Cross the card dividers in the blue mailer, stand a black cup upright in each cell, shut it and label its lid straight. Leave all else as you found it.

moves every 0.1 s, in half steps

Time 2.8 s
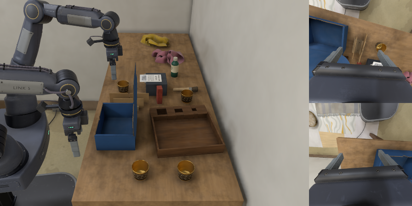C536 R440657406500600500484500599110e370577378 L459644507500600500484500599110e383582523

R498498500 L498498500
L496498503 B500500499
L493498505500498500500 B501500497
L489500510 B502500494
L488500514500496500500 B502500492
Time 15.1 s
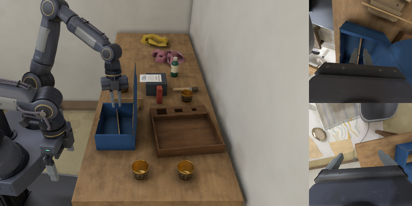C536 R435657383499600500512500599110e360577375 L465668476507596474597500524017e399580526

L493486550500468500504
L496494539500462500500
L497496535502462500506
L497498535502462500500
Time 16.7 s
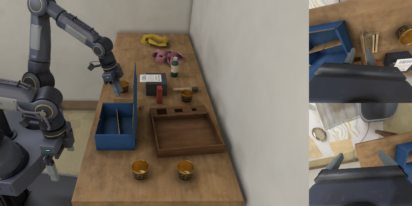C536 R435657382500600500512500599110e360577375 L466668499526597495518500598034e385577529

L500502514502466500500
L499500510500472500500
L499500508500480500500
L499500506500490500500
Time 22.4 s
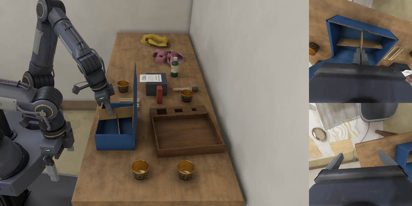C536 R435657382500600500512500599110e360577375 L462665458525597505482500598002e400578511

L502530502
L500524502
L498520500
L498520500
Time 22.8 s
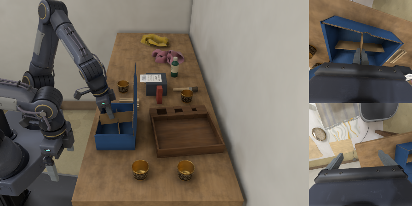C536 R435657382500600500512500599110e360577375 L462671458525597505482500598002e403578509

L498524500
L498532502
L498538502
L498538500
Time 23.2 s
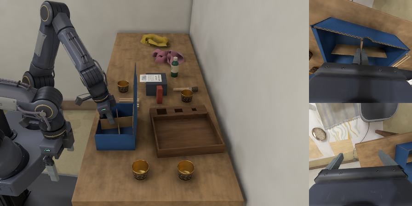C536 R435657382500600500512500599110e360577375 L462678458525597505482500598002e405579507

L498532500
L498524500
L498516502
hold
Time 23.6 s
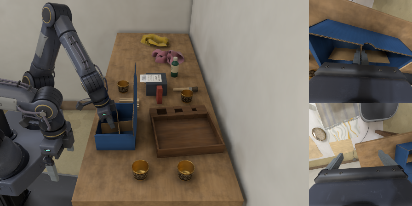C536 R435657382500600500512500599110e360577375 L462683458525597505482500598002e408580505

hold
hold
L498496500
hold
L500498498
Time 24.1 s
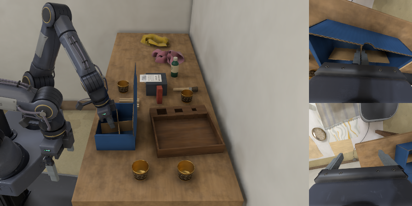C536 R435657382500600500512500599110e360577375 L462683458525597505482500598002e407580505

L500502498
hold
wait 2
L498500502500498500514
hold
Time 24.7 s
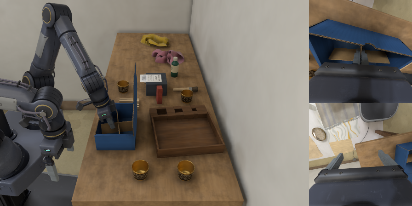C536 R435657382500600500512500599110e360577375 L462683457525597505481500598002e408580504

hold
hold
hold
hold
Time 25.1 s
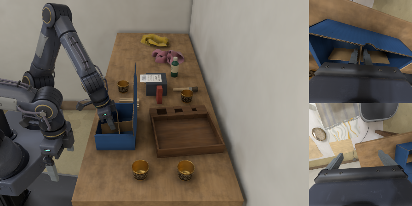C536 R435657382500600500512500599110e360577375 L462683458525597505481500598016e408580504

hold
hold
L498498500500500498484
hold
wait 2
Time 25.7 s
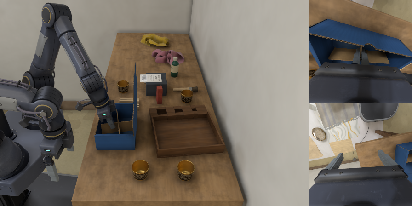C536 R435657382500600500512500599110e360577375 L462683457526596505481500598003e408580504

hold
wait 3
L498496502
L498494502
L498498502
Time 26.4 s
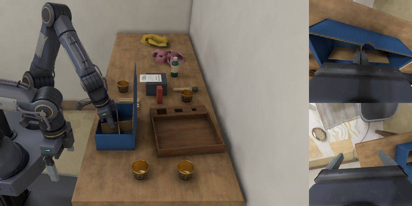C536 R435657382500600500512500599110e360577375 L462683458526596505481500598002e407580504

L498502502
hold
L498500500
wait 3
L498498500500500500514
hold
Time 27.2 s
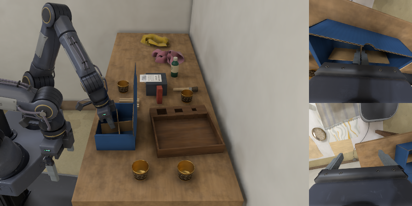C536 R435657382500600500512500599110e360577375 L462683458526597505481500598002e407580504

hold
hold
hold
hold
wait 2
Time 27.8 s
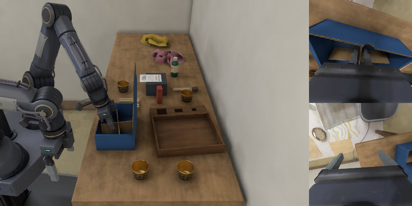C536 R435657382500600500512500599110e360577375 L462683458526597505481500598016e407580504

R519504505501500496493 L498476502
R542510510501498492478 L499454506
R567518514502498488500 L500440524
R588522519504498483463 L497438547
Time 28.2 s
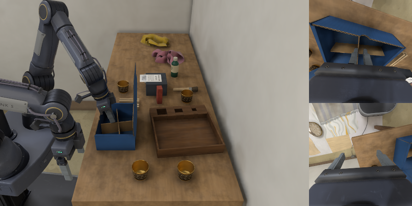C536 R446660384506600502511498599092e366578375 L462674461526596505481500598016e404579508

R598526520505498481500 L497450573498502500500
R598526522505498479473 L496468594498504498504
R598524522503498479500 L495480602497506496500
R600524522503496479485 L495486604497506496507
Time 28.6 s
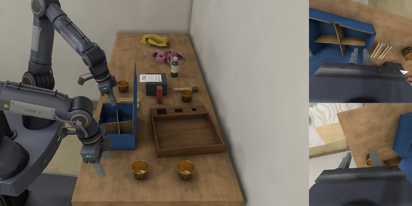C536 R465666388519598504509494599058e382580375 L462667478527596502484502599016e392577522

R596524520505496479500 L497496602497504496500
R591524517505498481492 L497502604497504496509
R573518514504498485500 L494506600497504496500
R556512512502498488500 L495508602497506496500
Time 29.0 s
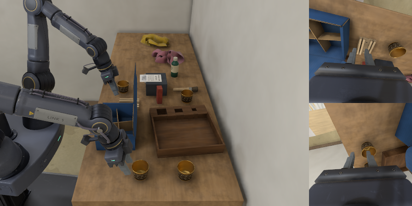C536 R486671391531595508505490599037e395585375 L462668503530595498488506599025e380577531

R533506507501500490500 L495508604497506496500
R517502504 L495510602498506498505
R506500501 L495510604498504498500
R502500500500500498497 L497508602497504496500
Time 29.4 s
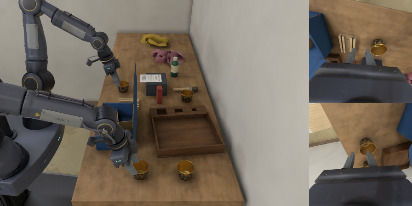C536 R490672392535594508505490599037e398587376 L462670526532595494492509599030e374577533

L496508598497506496500
L494508594497506496504
R498498500 L496506581499504496500
L497504559500504498500
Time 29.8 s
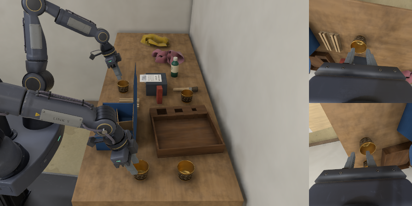C536 R490672392535593508505490599034e398587376 L461672544534594491496511599034e375577533

L497502535
L499500518
L497500508
hold
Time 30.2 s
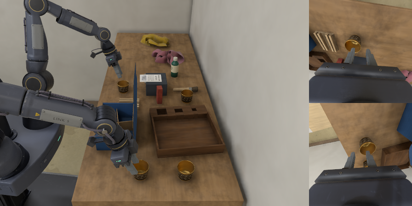C536 R490672392535593508505490599034e398587376 L461672549534594491496511599034e377577533

hold
L500498498500500498500
hold
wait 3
R498498498 L498498498
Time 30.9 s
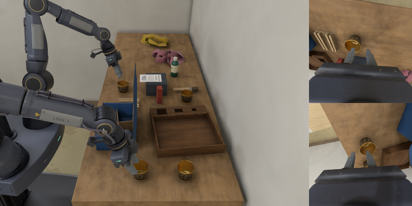C536 R490672392535593508505490599034e398587376 L461672549534593491496511599034e377577533

R496498499
hold
hold
hold
R506518501500500502493
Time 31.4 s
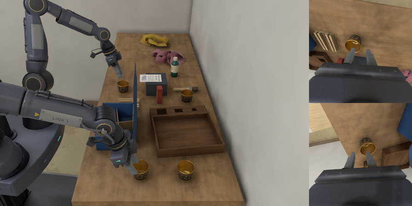C536 R490672392535593508505490599034e398587375 L461672548534593491497511599034e377577533

R513540504502500502487
R517548504
R515544504500500500485
R510530503 L498498498
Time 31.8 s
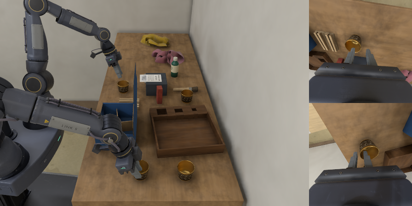C536 R493681393534594509505489599019e404590376 L461672548534593491497511599034e377577533

R504518501
R502506500
hold
hold
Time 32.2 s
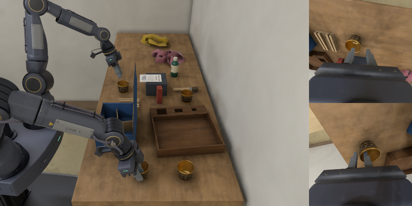C536 R494684393534594508505489599019e406592376 L461672548534593491497511599034e377577533

R498498500500500500482
hold
hold
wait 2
R498500498
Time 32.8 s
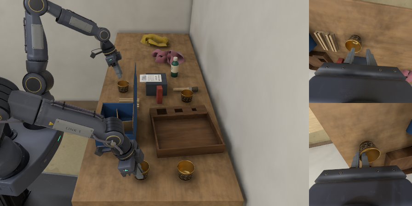C536 R494684393534594509505489599006e406592376 L461672548534593491497511599034e377577533

hold
hold
R496476499
R490452501
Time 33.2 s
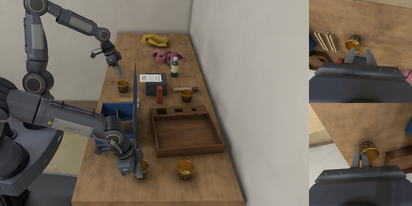C536 R494682393534594508505489599006e405591376 L461672548534593491497511599034e377577533

R474436514
R452436529
R434440546
R428450557500498500500
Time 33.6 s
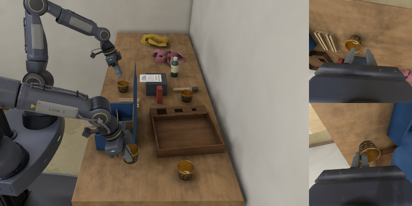C536 R483668401534594508505490599006e394584378 L461672548534593491497511599034e377577533

R431458569
R439460578
R446470585
R451480590502498500500
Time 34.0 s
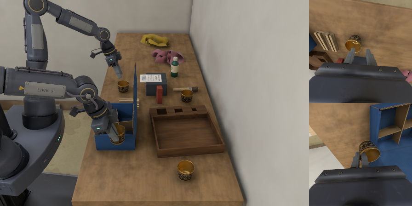C536 R471661419534594508504490599006e385579381 L461672548534593491496511599034e377577533

R451490596
R455498592
R461502579
R471502561
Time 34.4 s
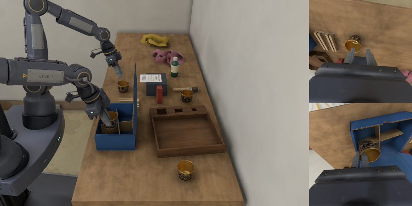C536 R462660437534594509504489599006e384578387 L461672548534593491496511599034e377577533

R481502537
R489500522
R495498509
hold
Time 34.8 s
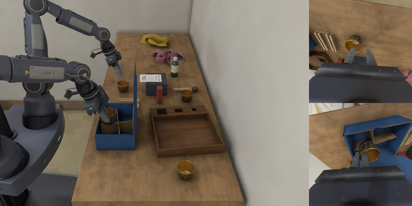C536 R461661442534594509503489599006e385577389 L461672548534593491497511599034e377577533

hold
hold
R498498498
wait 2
R496520499502500502500
R493542497504500501500
R495564497
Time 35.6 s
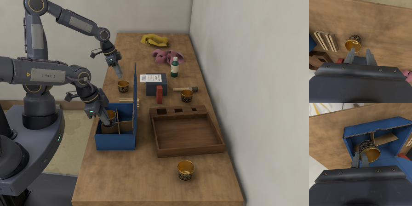C536 R460665441533594510504488599006e386578389 L461672548534593491497511599034e377577533

R496576499
R496572501
R498556500
R498534500
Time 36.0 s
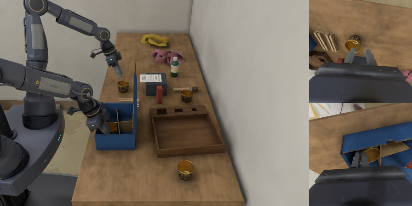C536 R460681441533594511504487599006e393580393 L461672548534593491497511599034e377577533

R498520498500500500510
R498508498500500500507
hold
hold
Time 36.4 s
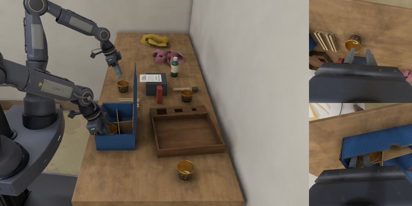C536 R460683441533594511504487599016e394580394 L461672548534593491497511599034e377577533

hold
hold
hold
hold
R497482496 L506518497502500500492
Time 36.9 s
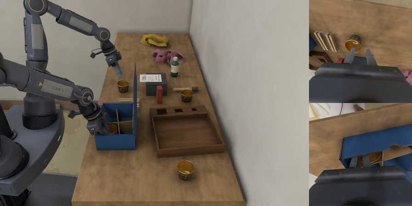C536 R460683441533594511504487599013e394580394 L461672548534593491497511599034e377577533

R499462494 L516538496502502500486
R499444496 L517548493
R498436498 L515544494500500500484
R498442498 L510530497
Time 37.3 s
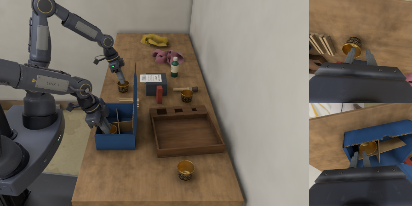C536 R460673441533594511504487599013e389578390 L465682547534594491497510599034e386579533

R498456498 L506516497
R498472498
R498482500
hold
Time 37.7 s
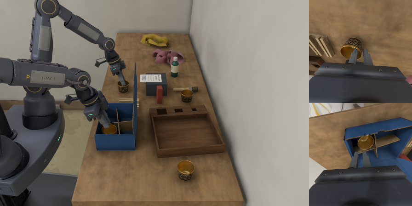C536 R460666441533594511504487599013e386578389 L466684547534594491497510599018e388579533

hold
L498498500500500500482
hold
hold
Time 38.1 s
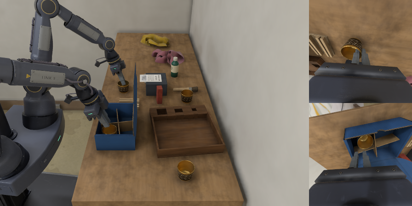C536 R460666441533594511504487599013e386578389 L466684547534594491497510599006e388579533

hold
hold
hold
R507496477 L498474498
R517494453 L495450495
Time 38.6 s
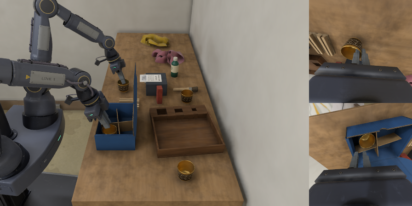C536 R461665438533594511504488599013e386578388 L466680547534594491497510599006e387579533

R528490429500500498500 L493436469
R538490412499500496500 L491436439
R542490403499502494500 L489444415
R547490404499502494500 L490456402
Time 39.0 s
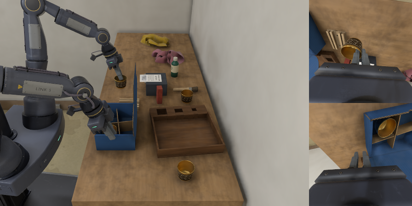C536 R469664419536593510504488599013e383578382 L464668533534594492497510599006e375577533

R556494411499500494500 L491464396
R565498418499500496503 L491470396
R574502428499500496500e546522481 L491474394500502500500
R583506435499500494508 L490476392
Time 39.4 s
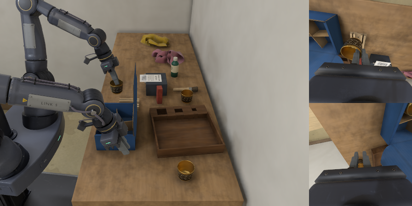C536 R484664402539592510503488599015e389582378 L462662510534594492498509600006e371578534

R589510448499502494500 L490484392
R595512460499502494505 L492488392
R601516473497500494500 L492494390
R599520485497500494505 L491498398
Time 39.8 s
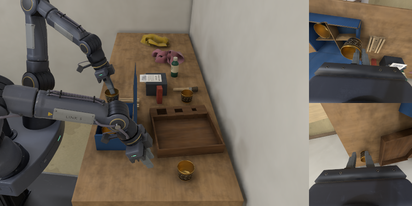C536 R506667393542590509503489599031e405590377 L460660487534594492498509600006e377577532

R598522496499502494500 L493502412
R595522498499502494500 L494502432498502500500
R579516501 L496502458
R563512503499500496503 L496500474
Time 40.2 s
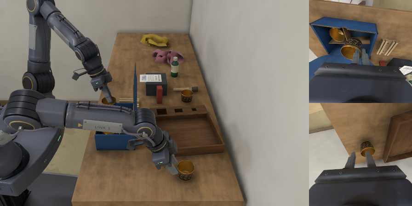C536 R525672392544589508504489599034e421603380 L459661474534594491499510600006e384577528

R539506504
R521502503 L498498498
R508500501
L498498500
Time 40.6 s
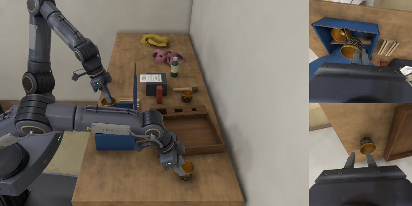C536 R530673392545589508503489599034e426608382 L459661473534594491499510599006e385576527

hold
hold
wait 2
L496516501498498500500
L496536499494498501500
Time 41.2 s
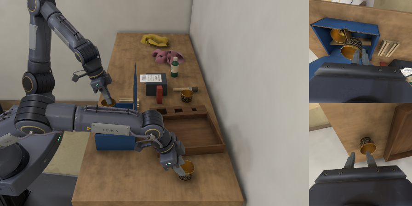C536 R530673392545589508503489599034e426608382 L459664473534594490498511599006e385576527

L498544498
L498544500
L496546501
L496548501
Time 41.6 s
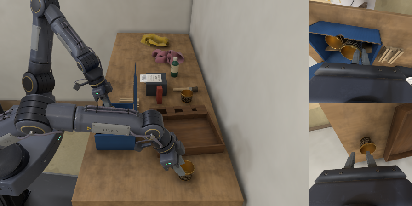C536 R530673392545589508503489599034e426608382 L458674473533594489498512599006e390577525

L498548500
L498546500e527502476
L498532500
L498518500500500498510
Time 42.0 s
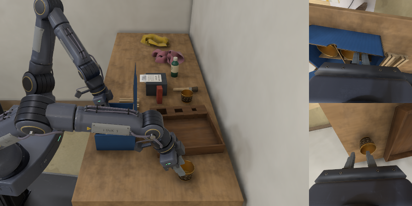C536 R530673392545589508503489599034e426608382 L458683473534594489498513599006e395577520

L498506500500500498507
L498500500500500500500
hold
hold
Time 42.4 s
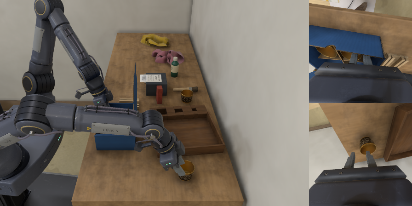C536 R530673392545589508503489599034e426608382 L458683473534594489498512599013e395577520

hold
hold
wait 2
R509516505500500498493 L498482502
R519536507500500498487 L499462504
